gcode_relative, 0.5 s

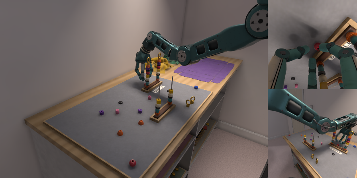R 629 -165 61, -16 16 -97, -99 0 16, 28, tips 0 -16 152, 22 13 153, -22 13 153. Base. Camera 52 737 510, 52 -73 -44, -81 -59 2

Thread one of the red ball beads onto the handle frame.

G91 G1 X-13.3 Y1.3 Z-11.9 A0.0 B0.0 C0.0 S28.0
